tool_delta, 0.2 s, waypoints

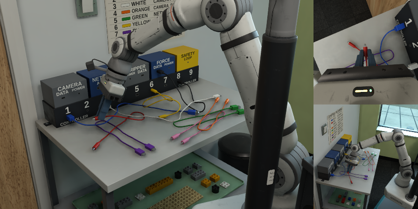R -189 493 1006, -39 91 -17, -38 1 92, 11. Camera 574, -1 42 91, 100 2 0

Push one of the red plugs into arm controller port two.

R501515497491501517489
